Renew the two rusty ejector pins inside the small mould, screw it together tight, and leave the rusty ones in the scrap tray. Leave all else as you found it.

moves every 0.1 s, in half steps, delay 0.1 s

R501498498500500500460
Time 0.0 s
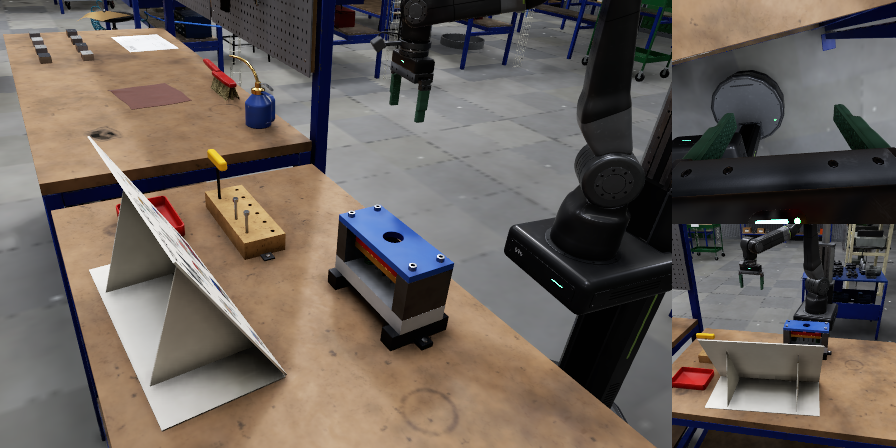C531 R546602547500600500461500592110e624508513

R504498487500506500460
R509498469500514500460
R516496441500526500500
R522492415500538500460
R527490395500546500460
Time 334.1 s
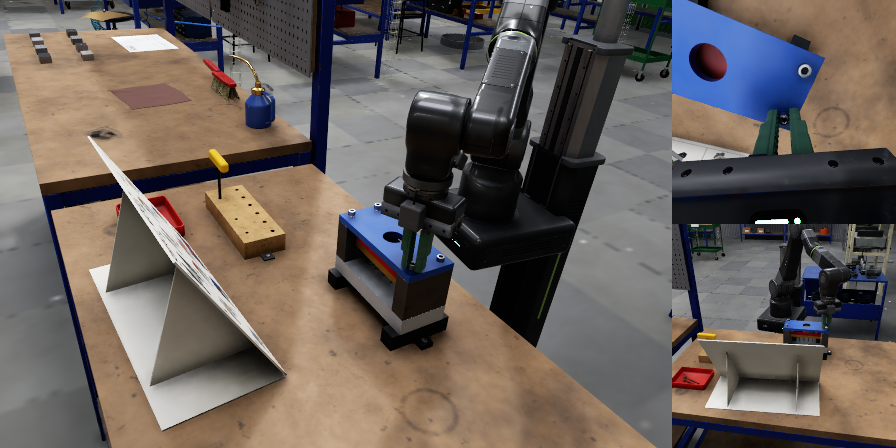C531 R538620419500600500583500444012e582521490

R501498503500596500495
R501498503500618500500
R501498503500620500500
R500498504500622500500
R500498504502622501500
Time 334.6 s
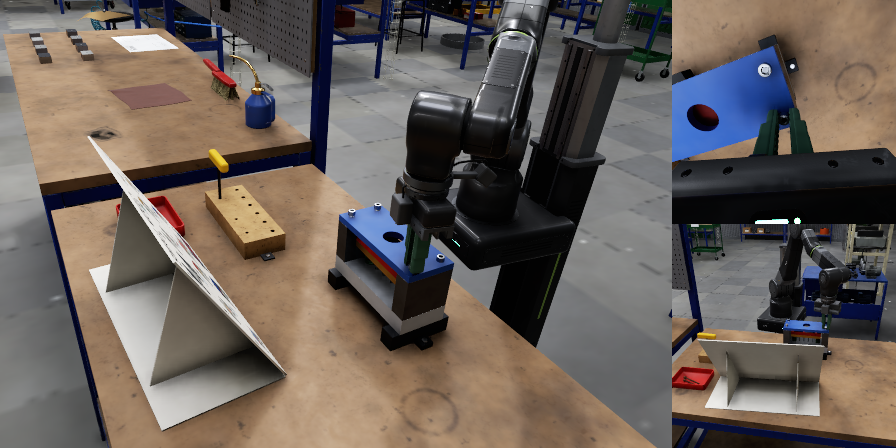C531 R538620419500600500518500402012e582521490

R500498504502622501500
R500498504500622500500
R500498504500622500500
R499498506500622500500
R501498507500622500500
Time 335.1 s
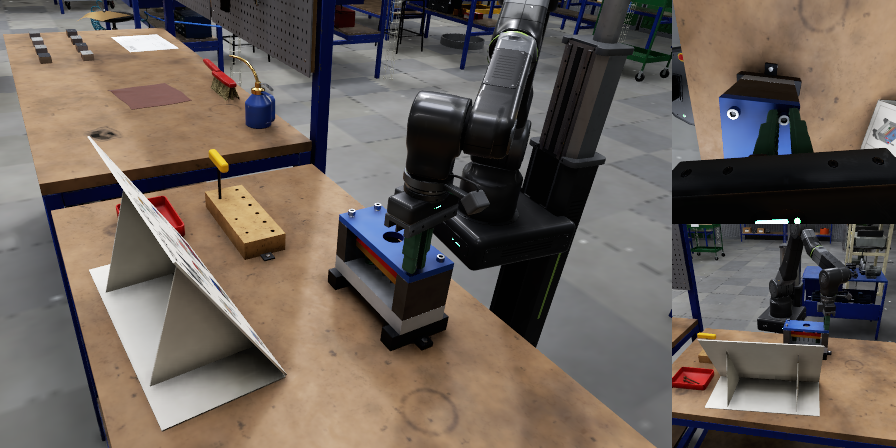C531 R538620419500600499419500441012e582521490

R501498507501622498500
R501498507503622499500
R501498507503624499500
R504498506501622498500
R504498506501622498500
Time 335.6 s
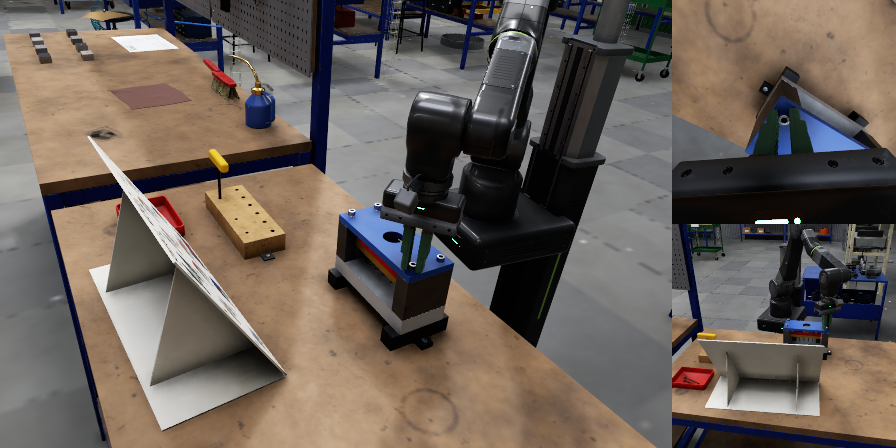C531 R537620419500600500412500547012e582521490

R504498506501622498500
R504498506501622498500
R504498506501622498500
R504498504501622498500
R504498504500622500500
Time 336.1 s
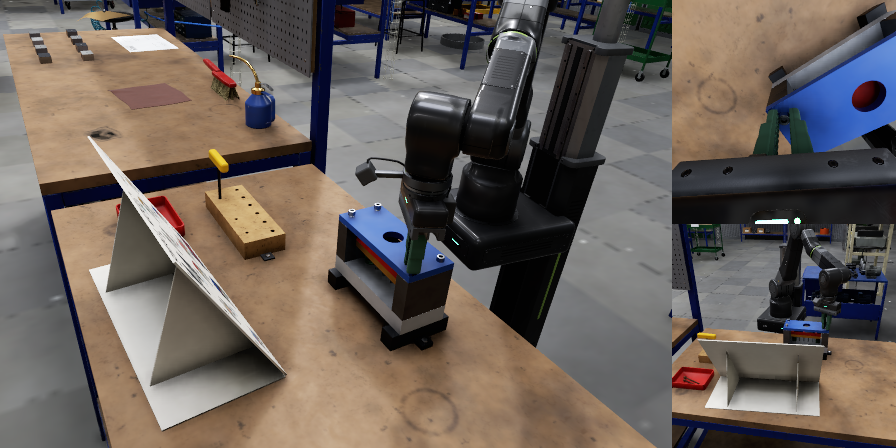C531 R537620419500600500504500600012e582521490

R504498504500622500500
R503498504501622498500
R503498504499622497500
R503498504500622500500
R504498502500614500510
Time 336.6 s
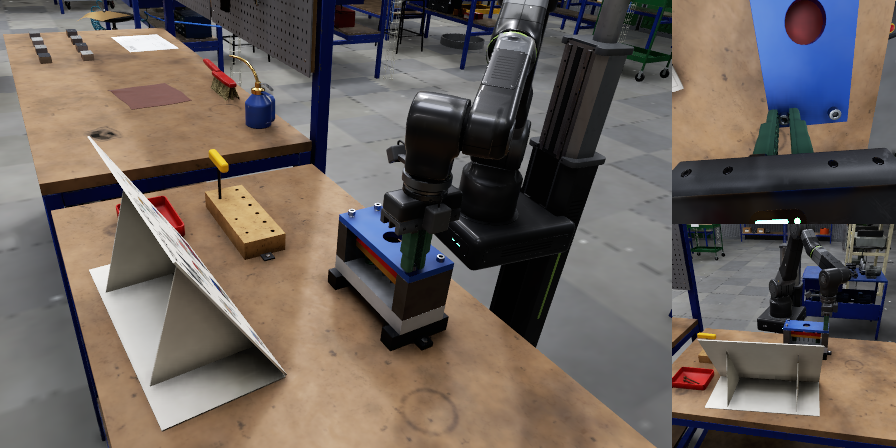C531 R537620419500600500596500529012e582521490

R504498502500574500508
hold
R501498503
hold
hold
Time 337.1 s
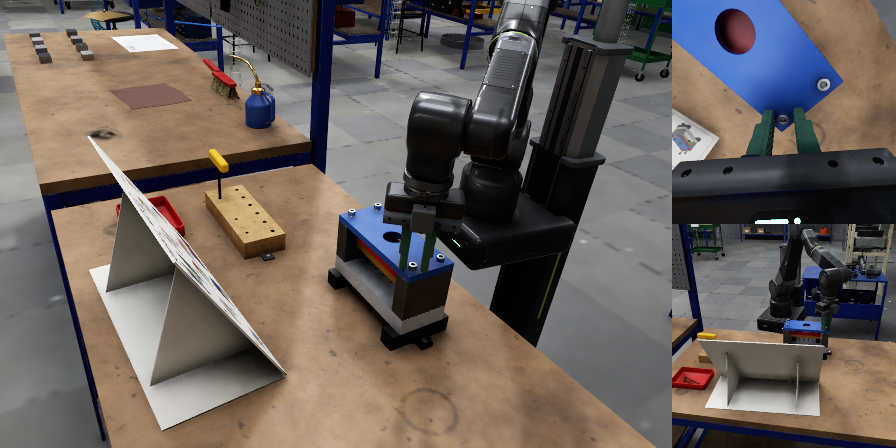C531 R538620419500600500599500486020e582521490

hold
hold
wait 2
R501498503500452500500
R501498503500402500500
R502498501500380500500
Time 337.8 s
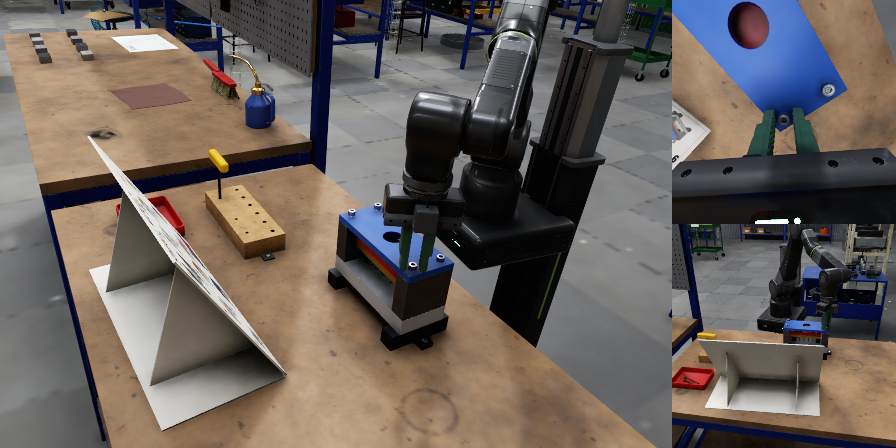C531 R537620419500600500598500520020e582521490

R502498501500378500500
R501498503500376500500
R501498503498376499500
R501498503498378499500
R501498503500378500500
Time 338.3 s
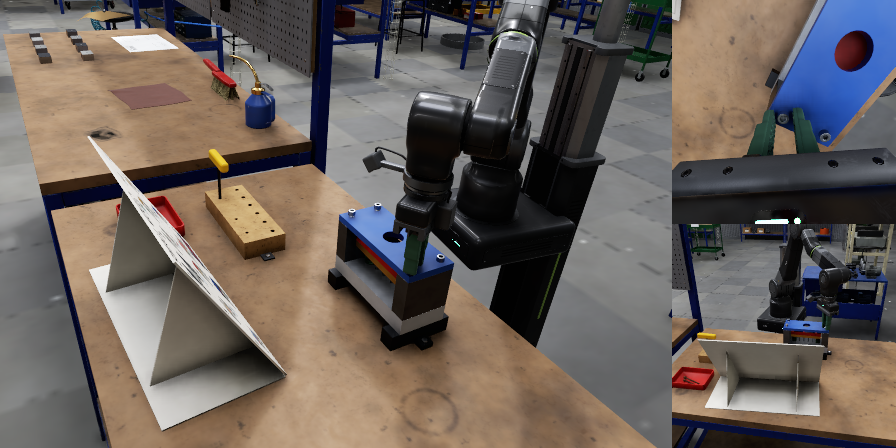C531 R538620419500600500535500594020e582521490

R501498503500378500500
R501498503500378500500
R501498503500378500500
R501498503500378500500
R501498503500378500500
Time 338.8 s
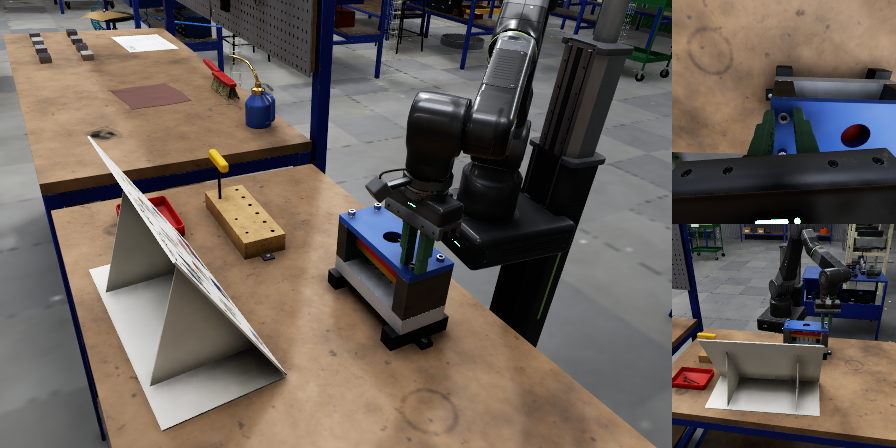C531 R538620419500600500431500572020e582521490

R501498503500378500500
R501498503500378500500
R501498503500378500500
R501498503500378500500
R501498503498378499500
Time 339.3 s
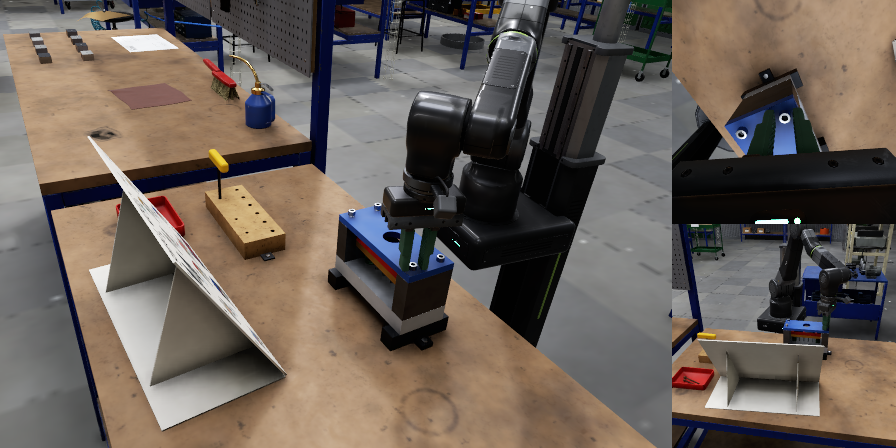C531 R538620419500600501405500469020e582521490

R501498503498378499500
R499498502499378502500
R501498503499378502500
R501498503500378500500
R501498503500378500500
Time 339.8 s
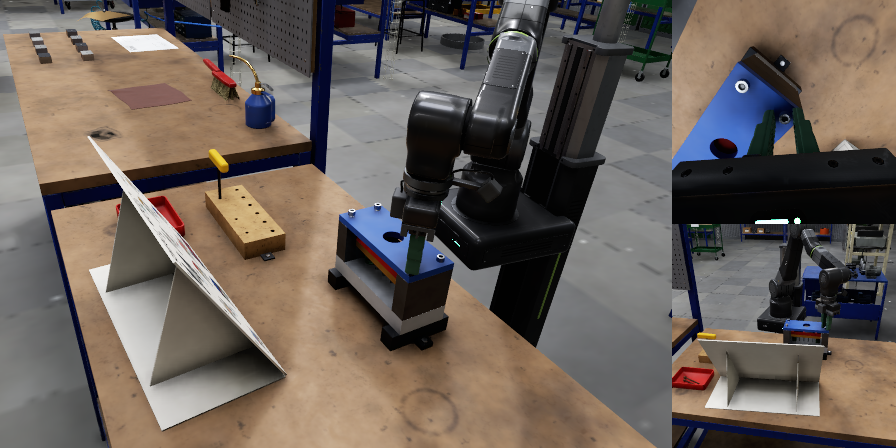C531 R538620419500600500487500401020e582521490

R501500503500378500500
R501498503500378500500
R501498503500386500489
R501498503498428499500
R501498503498472499500
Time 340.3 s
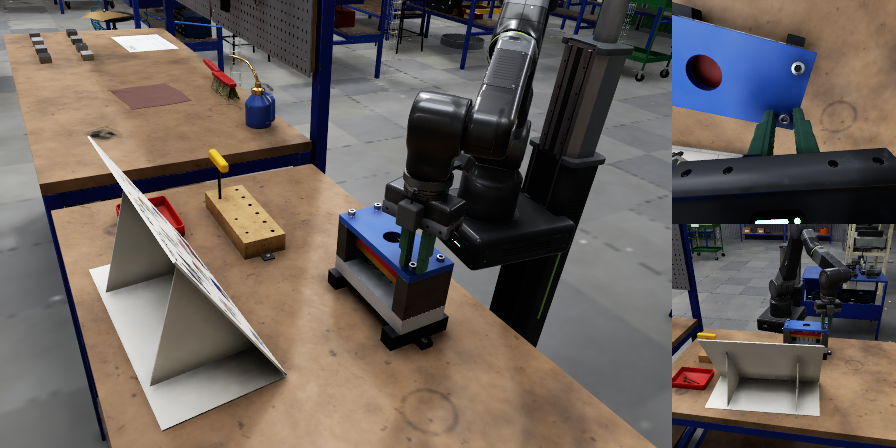C531 R538620419500600500580500440020e582521490

hold
hold
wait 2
R501498503500500500490
hold
hold
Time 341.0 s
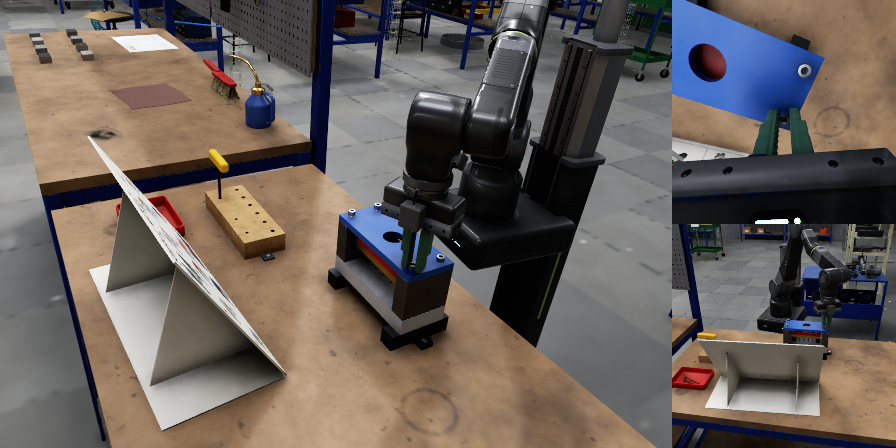C531 R538620419500600500583500444012e582521490

R501498503500508500500
R501498503500550500500
R501498503500596500500
R501498503500618500500
R501498503500622500500
R500498504500622500500
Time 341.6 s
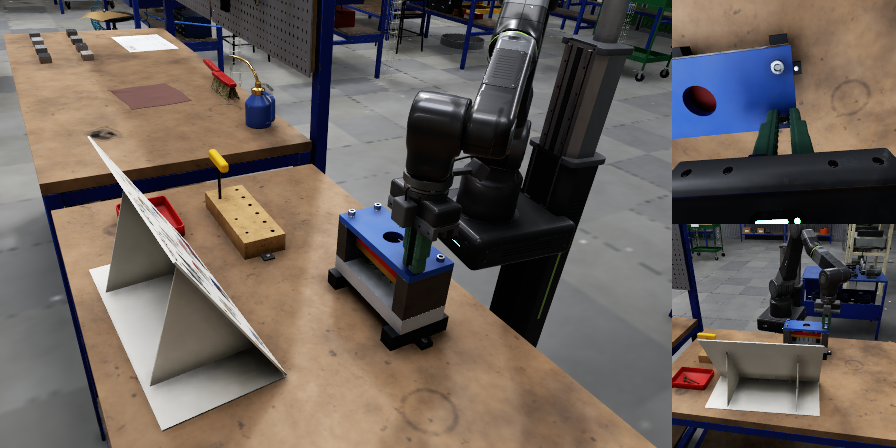C531 R538620419500600500539500408012e582521490

R500498504500622500500
R500498504500622500500
R500498504500622500500
R500498504501622498500
R500498504501622498500
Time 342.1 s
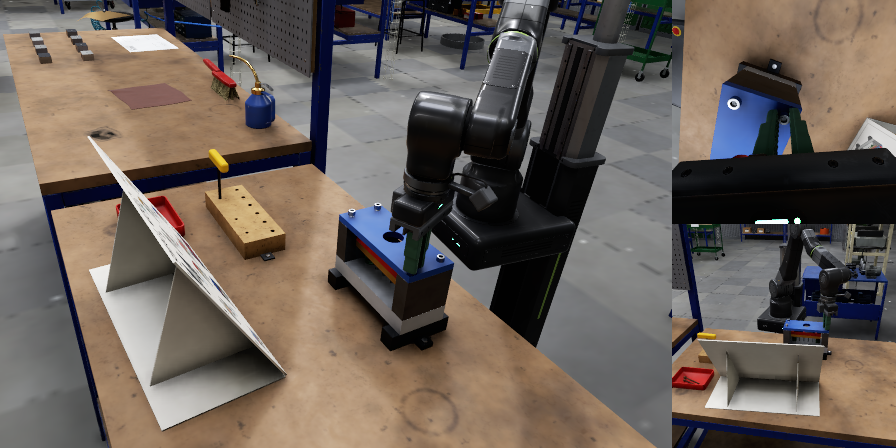C531 R538620419500600499434499425012e582521490

R501498507502622501500
R501498507502622501500
R501498507501622498500
R501498507501622498500
R504498506501622498500
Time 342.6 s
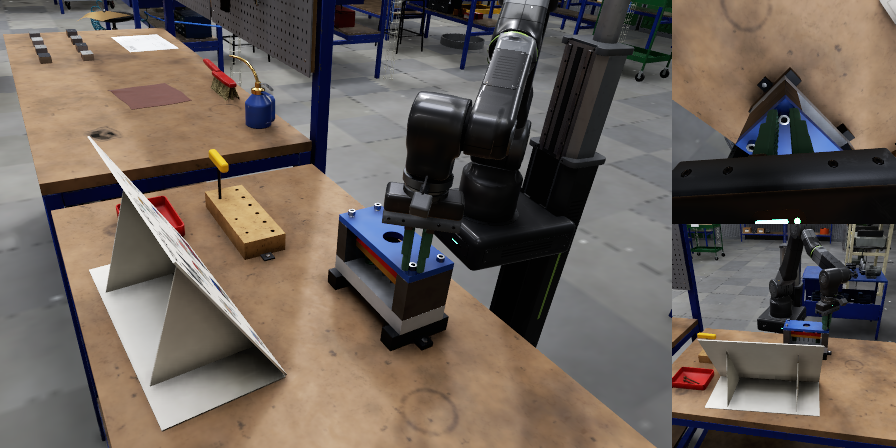C531 R537620419500600499404500526012e582521490

R504498506501622498500
R504498506501622498500
R504498506501622498500
R504498506501622498500
R504498504501622498500
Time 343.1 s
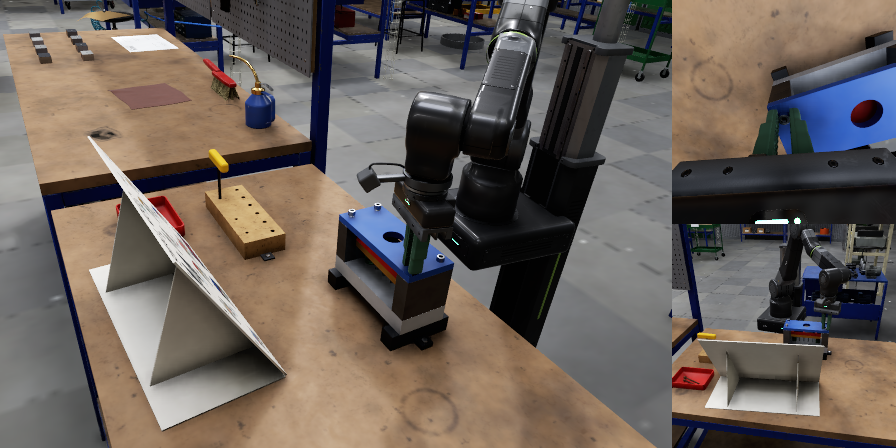C531 R537620419500600500482500598012e582521490

R504498504500624500500
R504498504500624500500
R503498504500622500500
R503498504498622499500
R503498504498622499500
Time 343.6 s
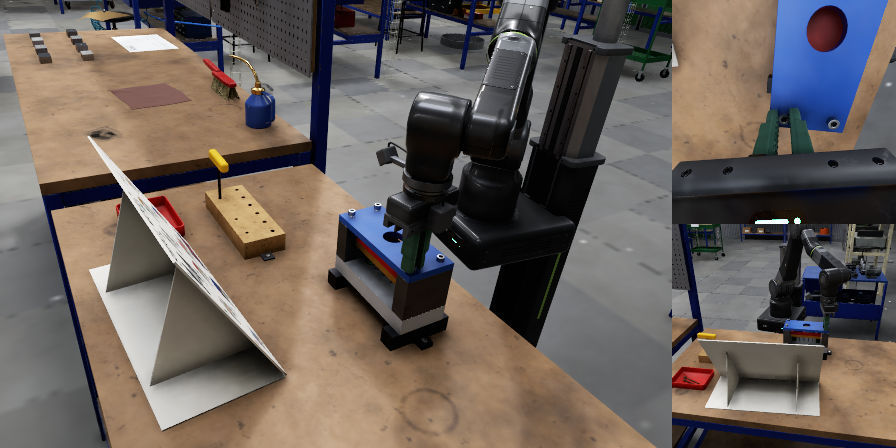C531 R537620419500600500581500559012e582521490

R504498502500614500510
R504498502500572500507
hold
R501498503500504500500
hold
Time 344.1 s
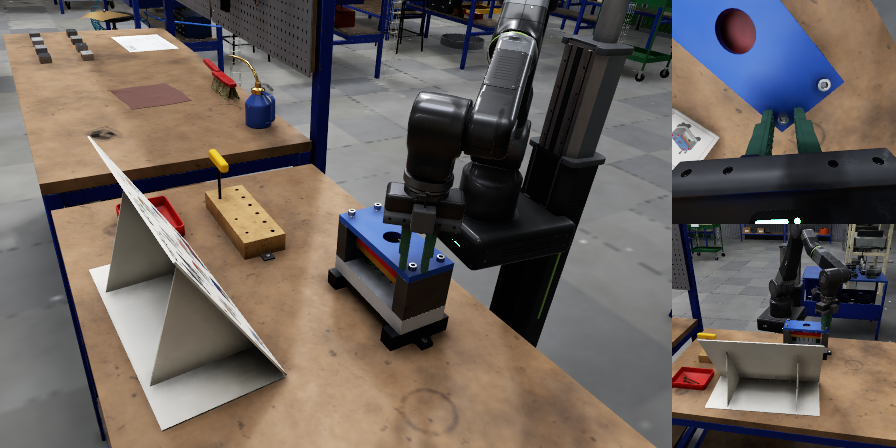C531 R538620419500600500599500486019e582521490

hold
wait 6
R499500502
hold
hold
hold
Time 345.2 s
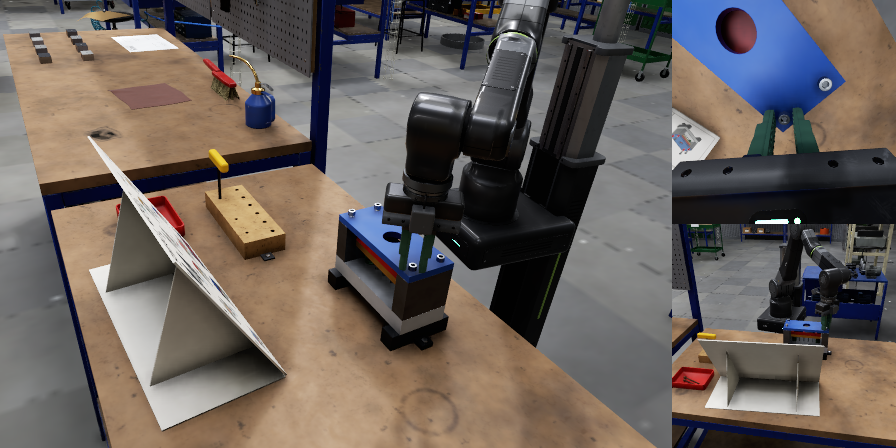C531 R537621419500600500599500486019e582521490

R504484502500456500505
R503470504500410500500
R497468514498388499500
R494478526500384500500
R494488535500382500500
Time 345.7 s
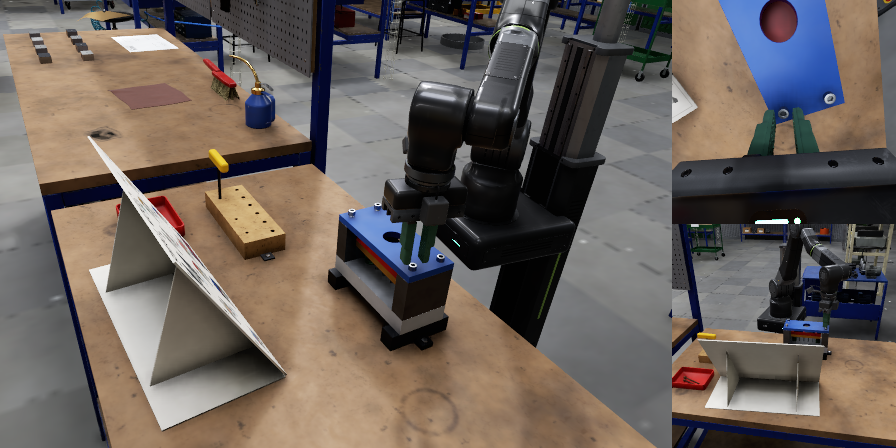C531 R537616420500600500593500537019e582520492

R493494537500380500500
R491498540500380500500
R491498540500380500500
R491498540500380500500
R491498540500380500500
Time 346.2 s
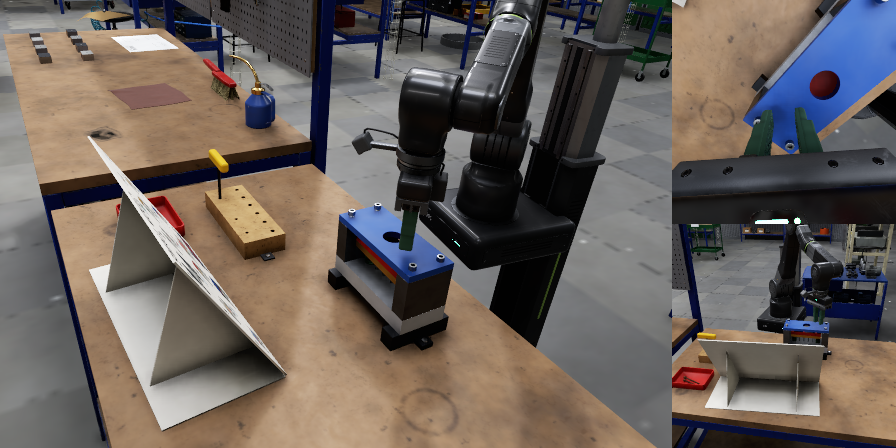C531 R535615430500600500498500600024e583516500

R492498538500380500500
R492498538500380500500
R491498540502382501500
R491498540502382501500
R492498538500380500500
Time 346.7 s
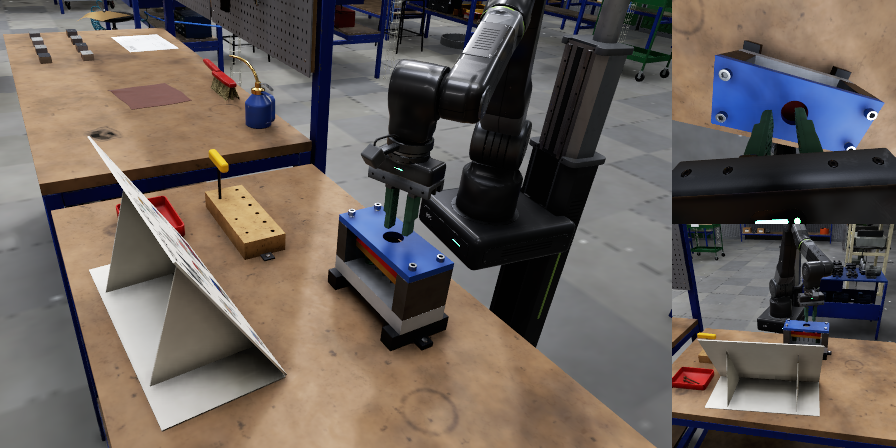C531 R532615440500600500410500545024e583513506

R491498540500380500500
R491498540500380500500
R492498538500380500500
R492498538500380500500
R491498540499380502500
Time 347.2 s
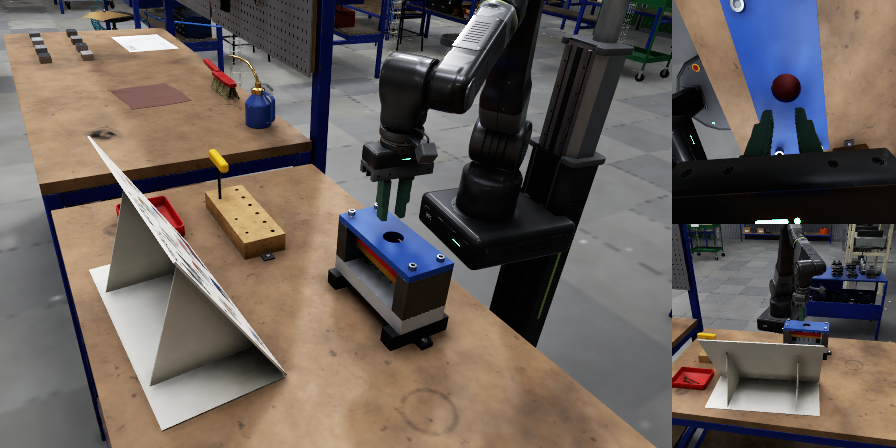C531 R530615449500600500414500449024e584512510

R491498540499380502500
R491498540500380500500
R492498538500380500500
R492498538500382500500
R493498537500392500500
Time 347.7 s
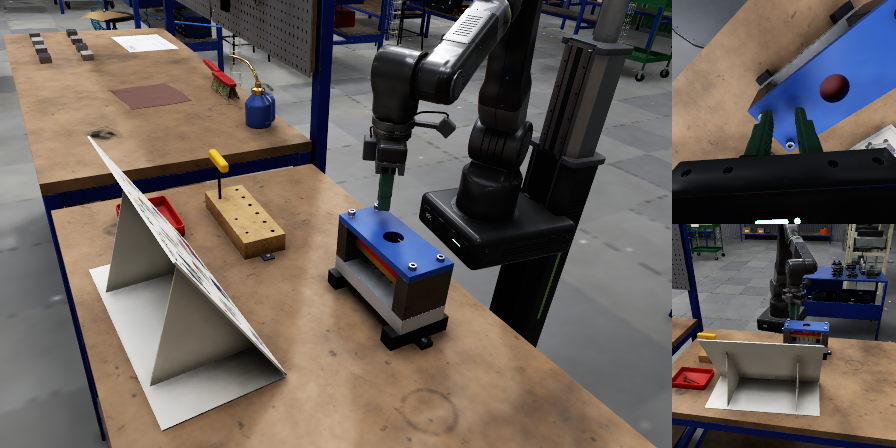C531 R528614460500600500517500401024e585510517

R494498530500406500500
R497498519500442500500
hold
R501500503
hold
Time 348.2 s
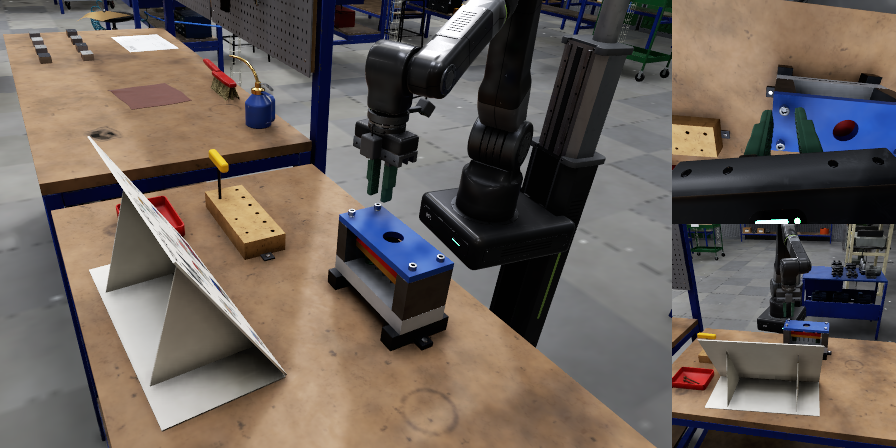C531 R527614465500600500566500425024e585509519

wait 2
R502512501
R500524500
R500526500
R499520502
R501512503
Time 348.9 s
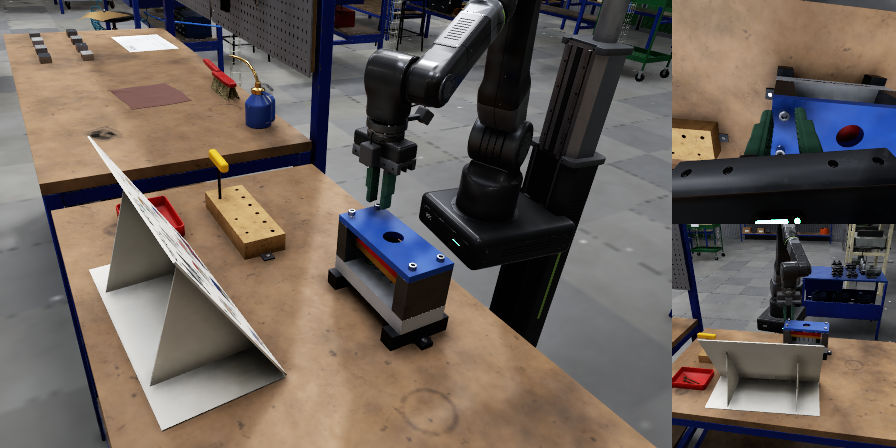C531 R526619465500600500566500425024e583510517

hold
hold
R502498501499500502484
hold
hold
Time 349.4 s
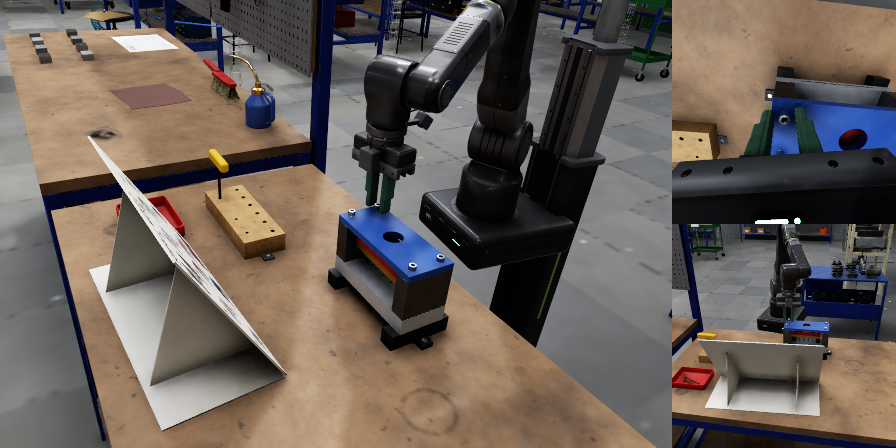C531 R526620465500600500566500425024e583510517

hold
hold
hold
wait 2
R499498502500548500500
R499498502500598500500
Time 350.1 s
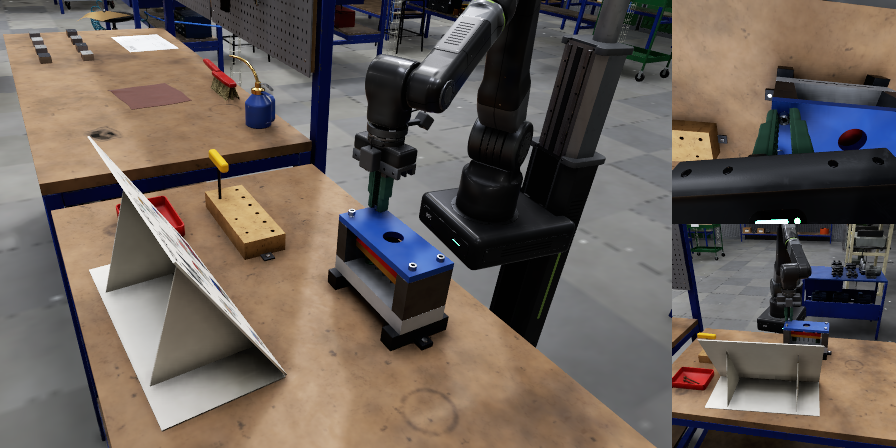C531 R527620465500600500563500423012e584510517

R499498502500620500500
R501498503500622500500
R501498503500622500500
R501498503500622500500
R501498503500622500500
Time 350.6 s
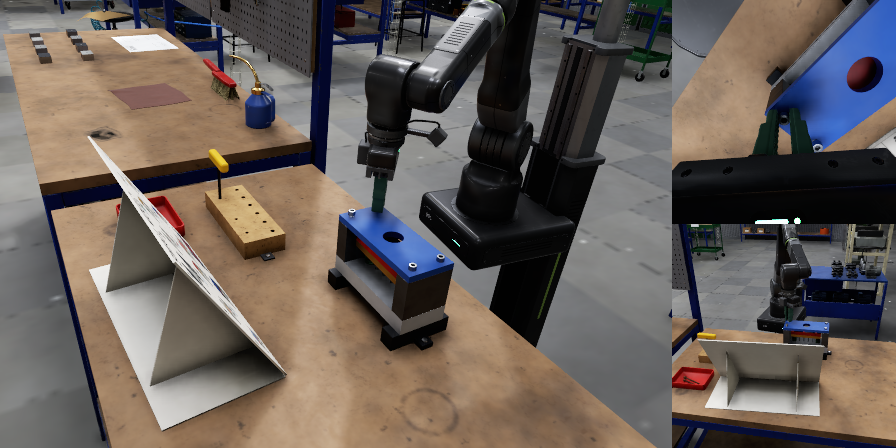C531 R527620465500600500471500404012e584510517

R501498503500622500500
R500498504500624500500
R500498504500624500500
R501496503501622498500
R501496503501622498500
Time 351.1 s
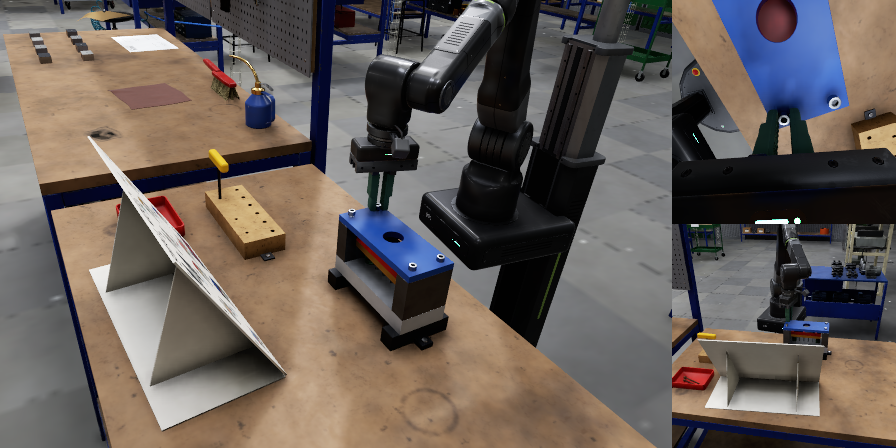C531 R526620465500600500401500485012e584510517

R501496503500622500500
R501496503500622500500
R501496503500622500500
R501496503500622500490
R501496503500622500500
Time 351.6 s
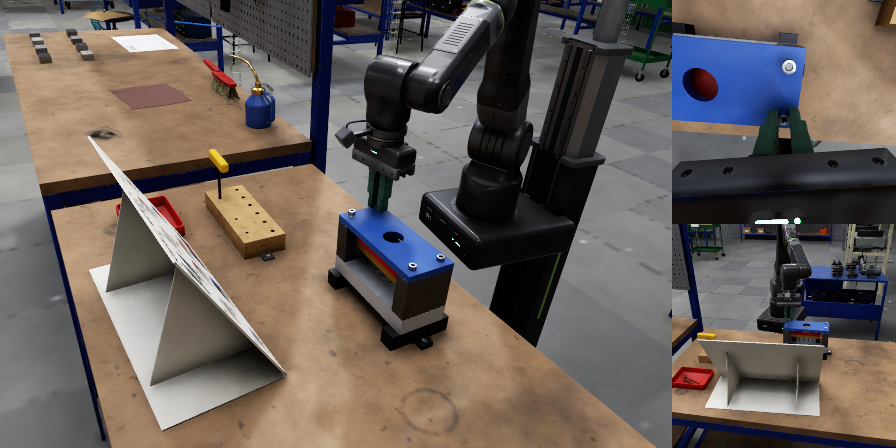C531 R526620465500600500444500583012e583510517

R501496503500622500500
R501496503500622500500
R501496503499622502500
R501496503499622502500
R501496503500622500500
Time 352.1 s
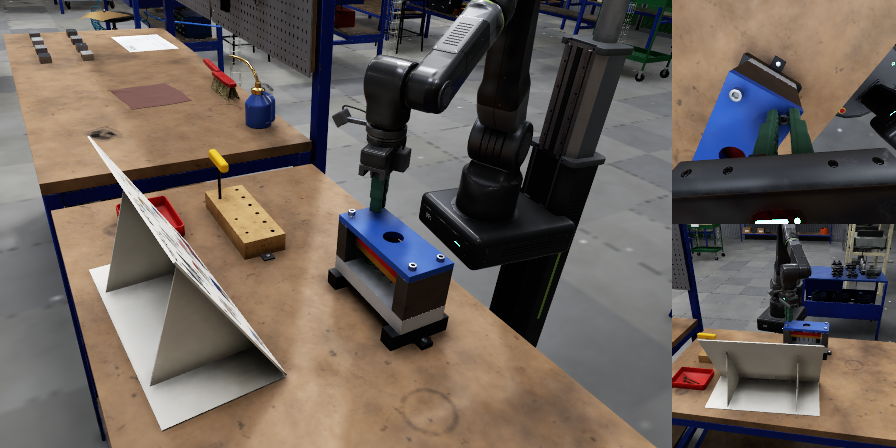C531 R526620465500600500550500587012e583510517

R501494503500622500500
R501494503500622500500
R501494503500622500500
R501494503500614500500
R501494503500574500500
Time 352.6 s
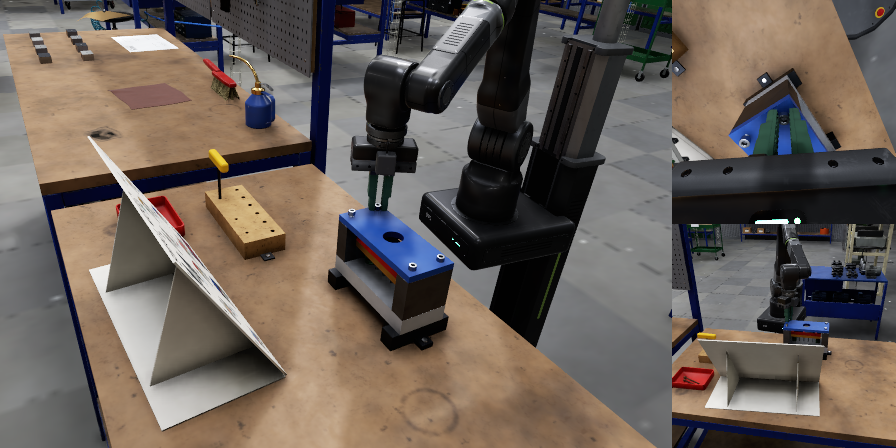C531 R526620465500600500600500493012e583510517

hold
hold
hold
R501494503499500502510
R501494503499500502507
